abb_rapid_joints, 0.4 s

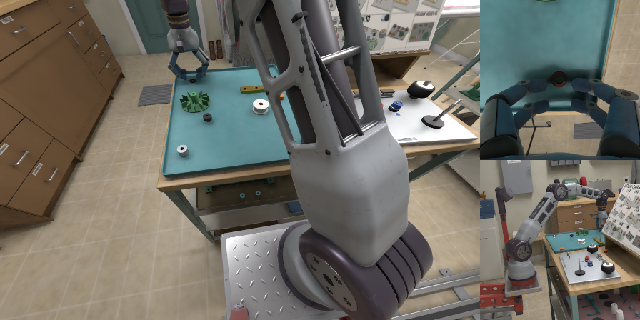R joints -23 40 67 0 73 -67, 937 261 11, 0 0 -100, 0 100 0, 33, tips 18 -24 131, 18 24 130, -18 24 130, -18 -24 130. Torso joints 156. Base. Camera 318 179 317, 57 -9 -81, -16 -99 0
MoveAbsJ [-22.8,40.1,67.0,0.0,73.1,-67.2], vmax, fine, tool0;
g_MoveTo 32.7;
Set_thumb [18.4,-24.4,130.5];
Set_index [18.4,24.2,130.4];
Set_middle [-18.4,24.4,130.5];
Set_ring [-18.4,-24.4,130.3];
Set_torso [156.1];
Set_base [0.0,0.0,0.0];

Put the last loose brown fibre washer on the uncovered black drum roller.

MoveAbsJ [-22.8,40.4,68.2,0.0,71.7,-67.2], vmax, fine, tool0;
g_MoveTo 31.5;
Set_thumb [18.4,-22.8,130.5];
Set_index [18.4,22.8,130.4];
Set_middle [-18.4,22.9,130.4];
Set_ring [-18.4,-23.0,130.3];
